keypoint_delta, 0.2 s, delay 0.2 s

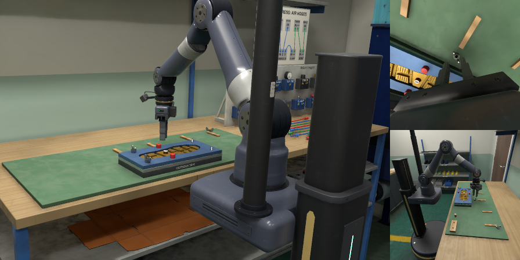R -103 382 1427, 0 100 -1, 10 1 100, 28. Base. Camera 457, 1 24 97, 100 -4 0

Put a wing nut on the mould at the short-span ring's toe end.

R501504502502500502499499502 B500500500
